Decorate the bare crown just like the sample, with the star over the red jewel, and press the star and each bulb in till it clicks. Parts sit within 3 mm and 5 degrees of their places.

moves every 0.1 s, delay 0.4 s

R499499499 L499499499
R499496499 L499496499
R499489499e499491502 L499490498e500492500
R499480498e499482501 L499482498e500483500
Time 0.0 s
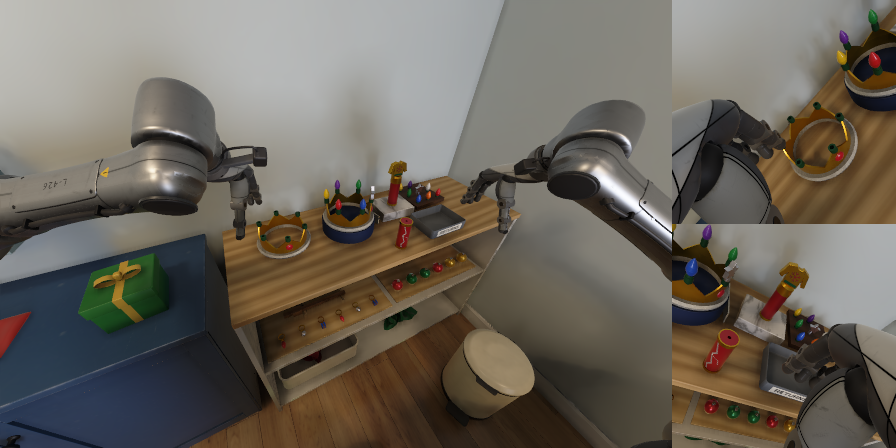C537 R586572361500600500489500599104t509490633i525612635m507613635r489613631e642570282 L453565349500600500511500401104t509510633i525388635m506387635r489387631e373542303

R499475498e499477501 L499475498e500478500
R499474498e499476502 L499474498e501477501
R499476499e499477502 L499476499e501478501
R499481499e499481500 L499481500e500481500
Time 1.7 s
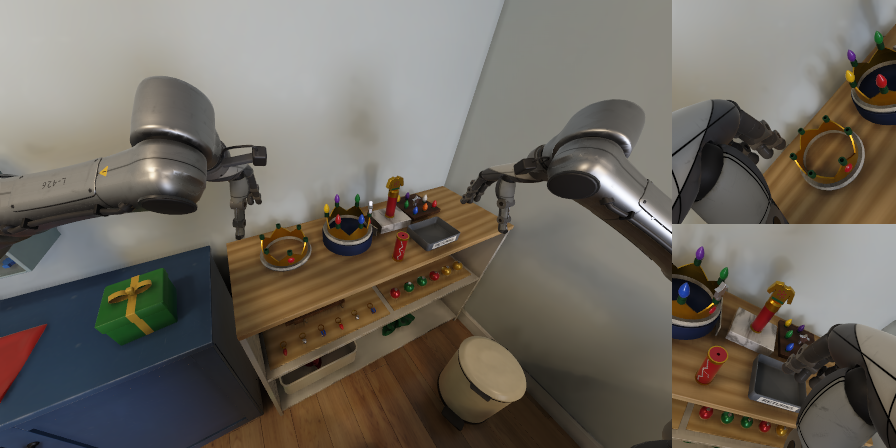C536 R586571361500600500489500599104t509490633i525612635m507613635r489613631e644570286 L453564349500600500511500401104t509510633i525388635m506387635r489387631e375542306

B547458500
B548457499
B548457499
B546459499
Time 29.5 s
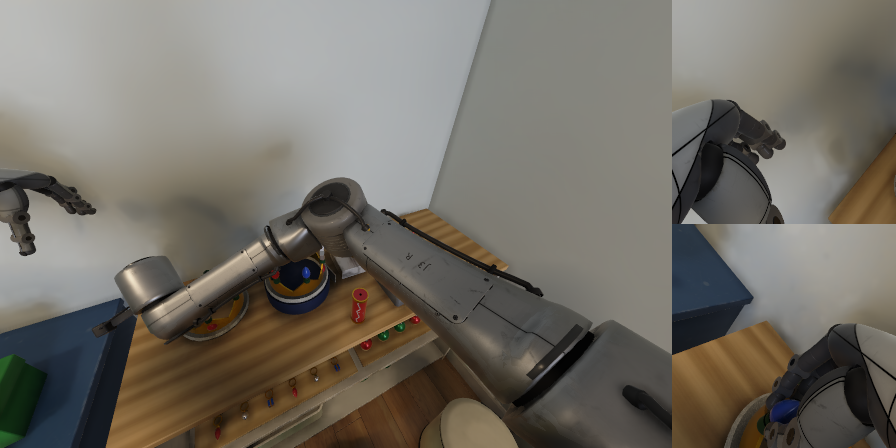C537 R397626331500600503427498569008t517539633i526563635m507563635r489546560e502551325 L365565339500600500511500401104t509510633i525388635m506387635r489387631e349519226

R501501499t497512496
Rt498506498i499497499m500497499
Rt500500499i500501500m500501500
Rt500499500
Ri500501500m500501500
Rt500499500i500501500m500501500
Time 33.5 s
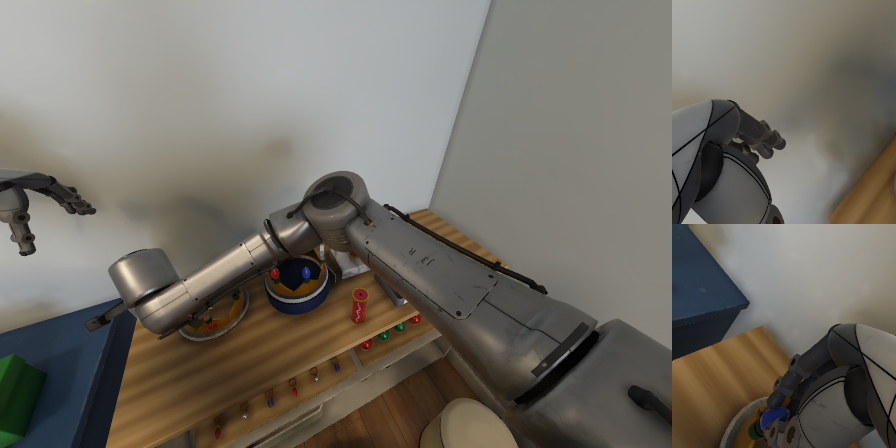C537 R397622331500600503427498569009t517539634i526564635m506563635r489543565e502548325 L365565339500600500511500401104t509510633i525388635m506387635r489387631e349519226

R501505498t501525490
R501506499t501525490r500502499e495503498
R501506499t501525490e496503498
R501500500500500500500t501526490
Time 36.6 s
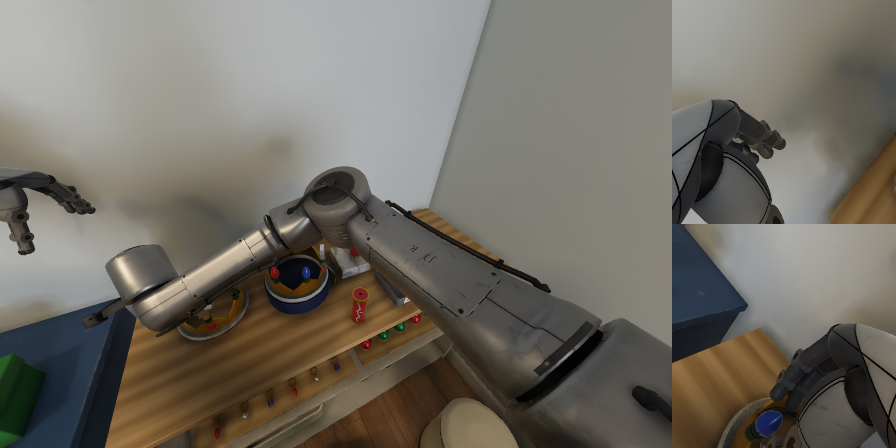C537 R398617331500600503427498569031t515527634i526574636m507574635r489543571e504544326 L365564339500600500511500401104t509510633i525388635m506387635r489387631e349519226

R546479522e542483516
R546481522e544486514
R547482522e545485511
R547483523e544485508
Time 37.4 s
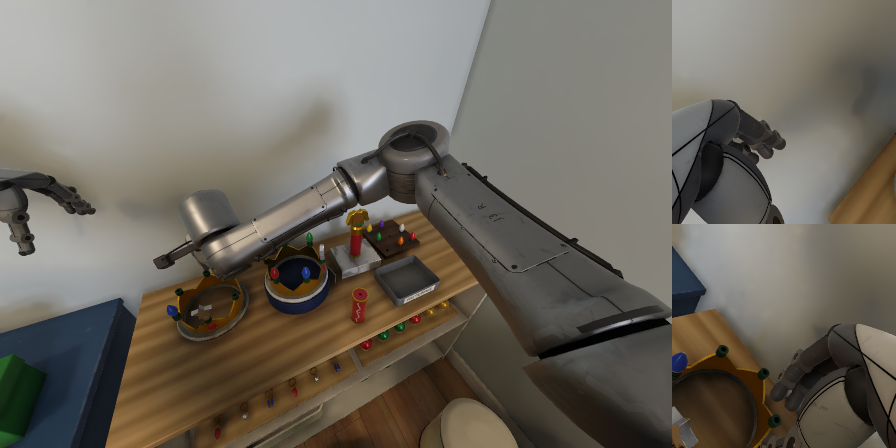C537 R430599347500600503427498569031t515527634i526574636m507574635r489543571e539529338 L365564339500600500511500401104t509510633i525388635m506387635r489387631e349519226

R548487523499500500500e544488495
R548488523e544490493
R549488523499500499500
R549489523
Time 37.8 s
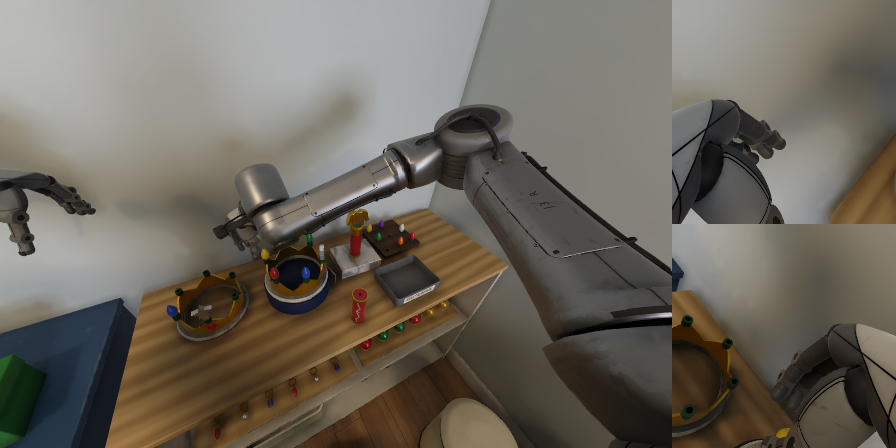C537 R450593357500600503427498569031t515527634i526574636m507574635r489543571e560525339 L365565339500600500511500401104t509510633i525388635m506387635r489387631e349519226

R549490524
R548491523
R548492523e533494486
R549493523e529494486
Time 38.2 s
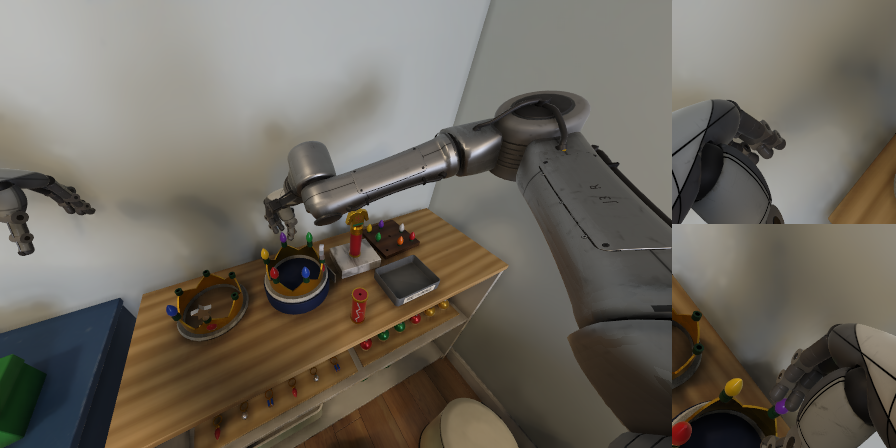C537 R471588367500600502427499569031t515527634i526574636m507574635r489543571e579521335 L364564339500600500511500401104t509510633i525388635m506387635r489387631e348519226

R549493524499501500500e528497486
R549495524e526499486
R549497523e522499487
R549498523 L501499499
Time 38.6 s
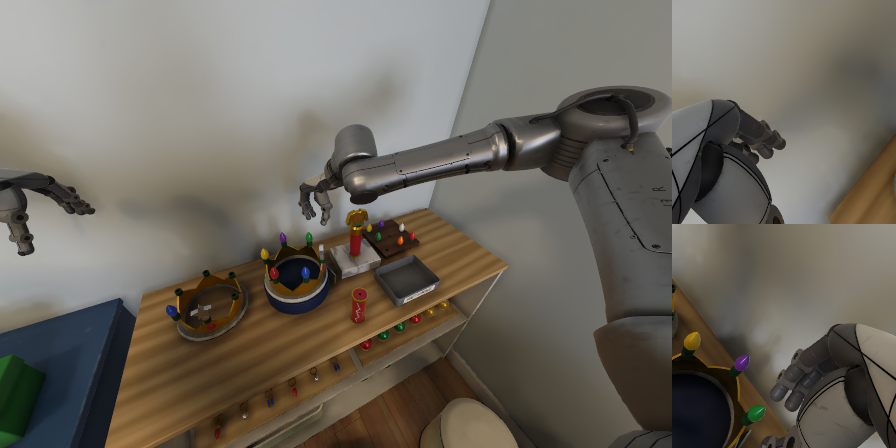C537 R491585377500600502427499568031t515527634i526574636m507574635r489543571e595518328 L364564339500600500511500401104t509510633i525388635m506387635r489387631e348519226

R550499523
R549501523
R549503523
R549505523e510507495
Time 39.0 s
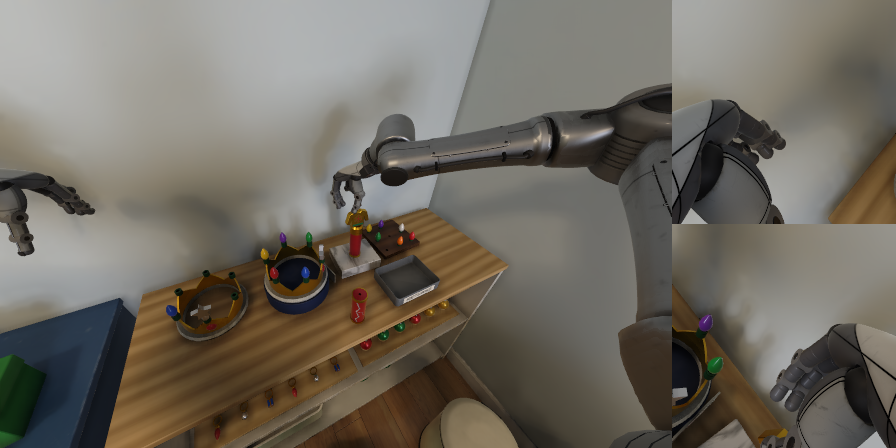C537 R510583387500600500428500569031t515527634i526574636m507574635r489543571e603518323 L364564339500600500511500401104t509510633i525388635m506387635r489387631e348519226

R548508523499500499500e508508496
R548511523e506512499
R547514522e505515501
R545519521e503518503
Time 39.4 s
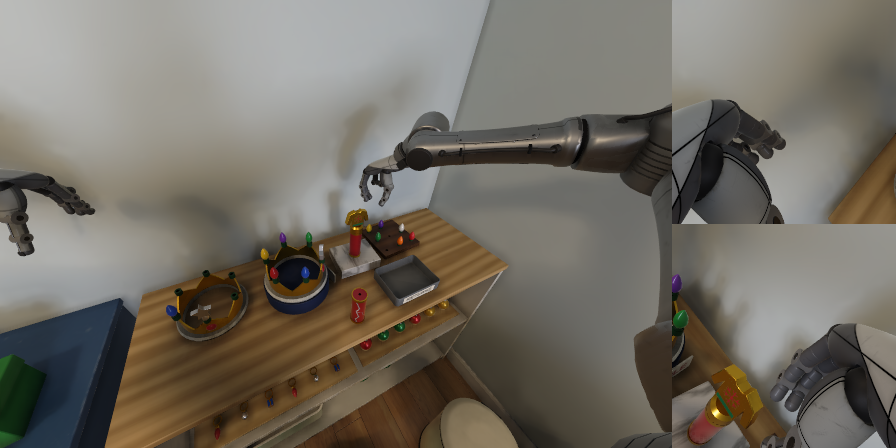C537 R534584398500600500428500569031t515527634i526574636m507574635r489543571e613521317 L364564339500600500511500401104t509510633i525388635m506387635r489387631e348519226

R543524520e500520506
R540530518500500500500e498522507
R536534517
R531540514
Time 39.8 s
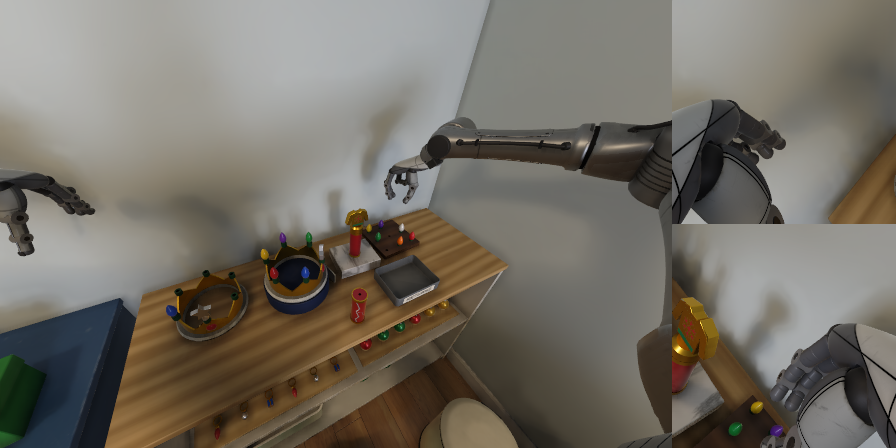C537 R554590408500600499427501569031t515527634i526574636m507574635r489543571e616527317 L364565339500600500511500401104t509510633i525388635m506387635r489387631e348519226

R524545510
R517545506
R510542503e491523508
R505532501e492518507
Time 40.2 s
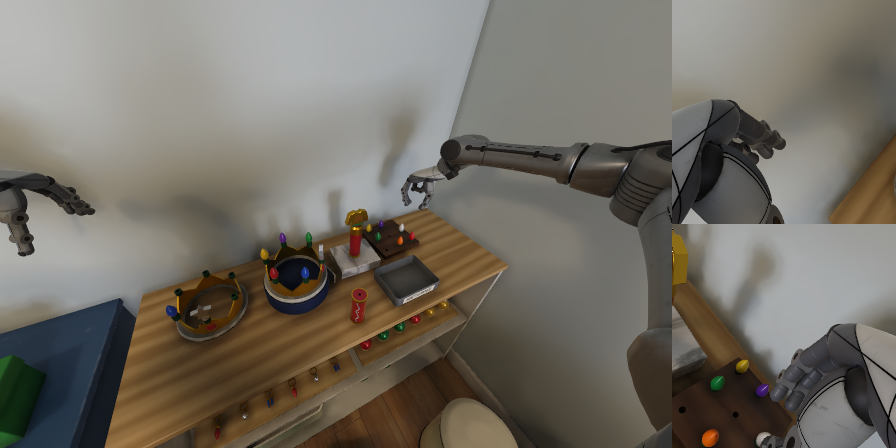C537 R571604417500600499427501569031t515527634i526574636m507574635r489543571e615538319 L364565339500600500511500401104t509510633i525388635m506387635r489387631e348519226

R503521500
R501512498
hold
R500499499
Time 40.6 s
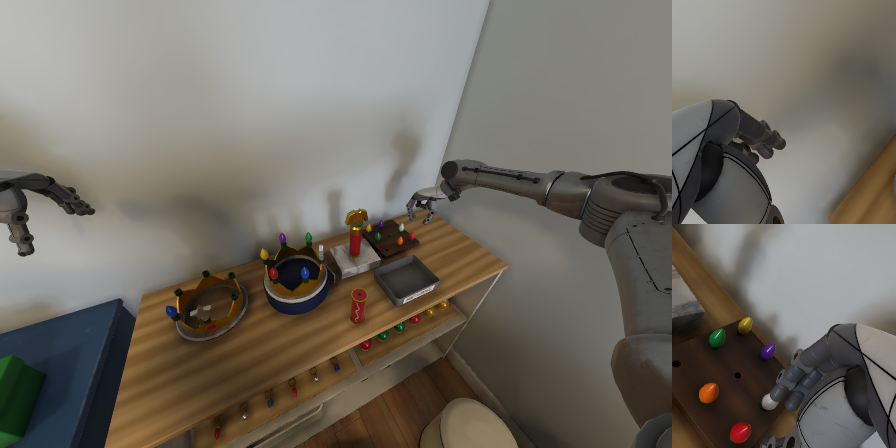C537 R577622419500600499427501569031t515527634i526574636m507574635r489543571e613547321 L364565338500600500511500401104t509510633i525388635m506387635r489387631e348519226

hold
hold
hold
R496504498
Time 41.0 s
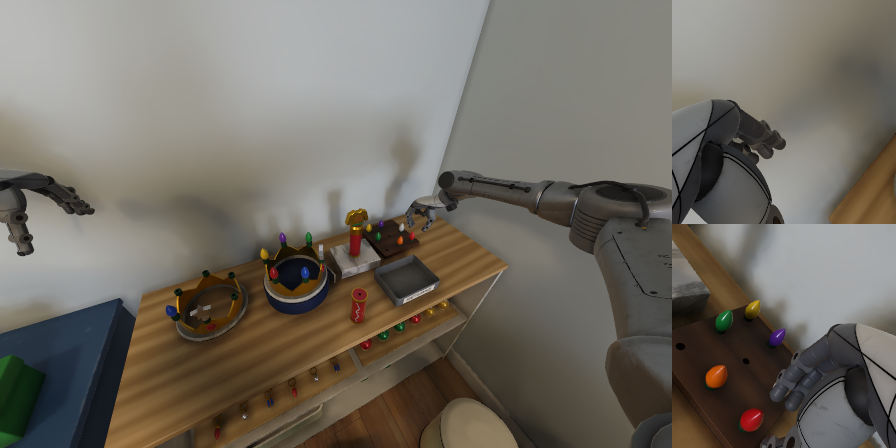C537 R577628419500600499427501569031t515527634i526574636m507574635r489543571e613550322 L364564338500600500511500401104t509510633i525388635m506387635r489387631e348519226

R492510496t500501500i500498499m500499500
R492517496i500499500m499500500
R495520497t500506499i500496499m500498499r500500499
R498518498501500501500t500500501i500500501m500499500r500500501
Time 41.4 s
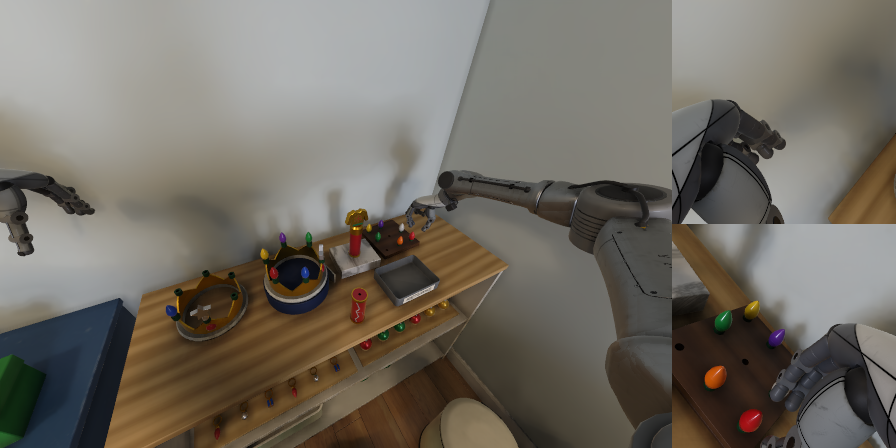C537 R577628419500600499428501569031t515527634i526574636m507574635r489543571e613550322 L364564338500600500511500401104t509510633i525388635m506387635r489387631e348519226

R499513499t500502500i500497500m500496500r500500501
R500507499t500502501i500496501m500497501r500500501
Rt501505500i500494500m500496501
Ri500494500m500496500r500500499
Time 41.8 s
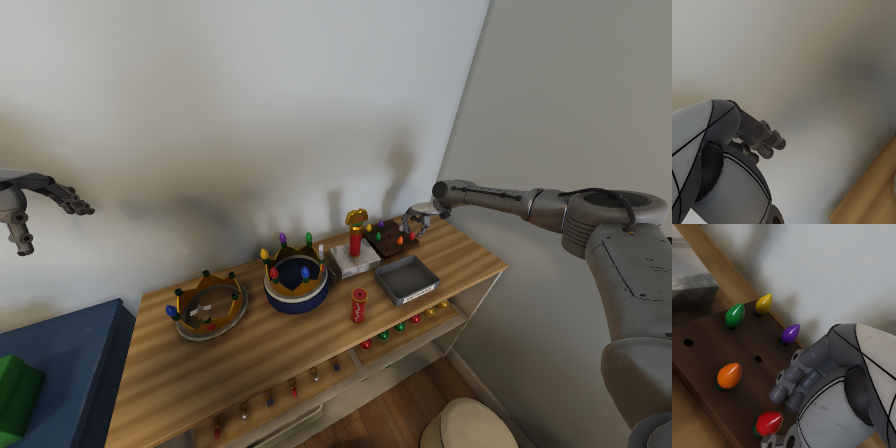C537 R574636419500600499427500569026t515530634i526571635m507573634r489543571e612555323 L364564338500600500511500401104t509510633i525388635m506387635r489387631e348519226

Rt501505500i500493500m500495500
Rt500499500i500498500m500495500
Rm500495500
R501494498m500497500
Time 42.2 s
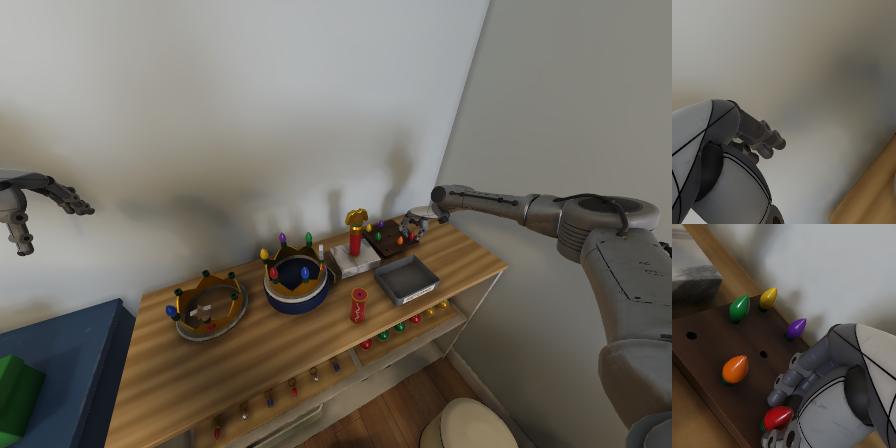C537 R574638419500600500427500569019t516532634i526567636m507569636r489543572e611556323 L364564338500600500511500401104t509510633i525388635m506387635r489387631e348519226

R501485499t502515497i499491498m500497498r500500499e499490501
R497472500t503524493i498487496m500493496r500500497
R491460500t502521494i498489497m500494497r500500497
R483454501t502521493i497487495m499492496r500500497
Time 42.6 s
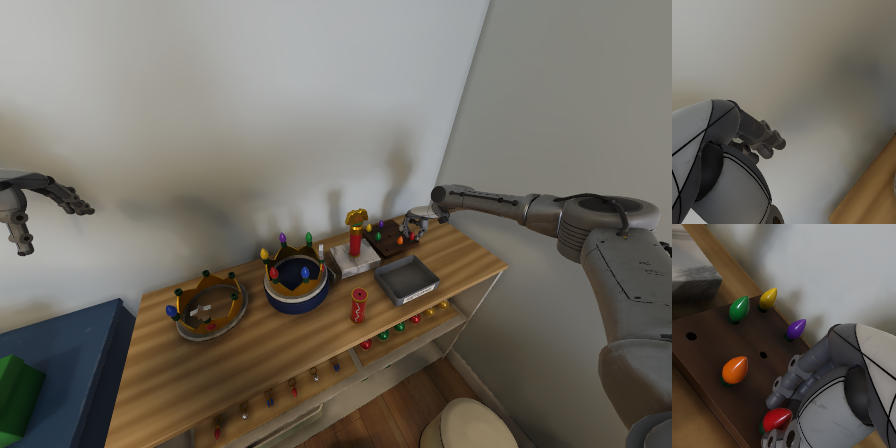C537 R574638419500600500427500569017t515531635i526565636m507564636r489543571e611556323 L364564338500600500511500401104t509510633i525388635m506387635r489387631e348519226

R474454502t502522492i497486494r500500497
R465458502t502523492i497485494m499491496r500500497e485474509
R460462502499501500500t503526490i496484494m500491496r500500497e481475510
R456466501t503527489i496483493m500490495r500501497
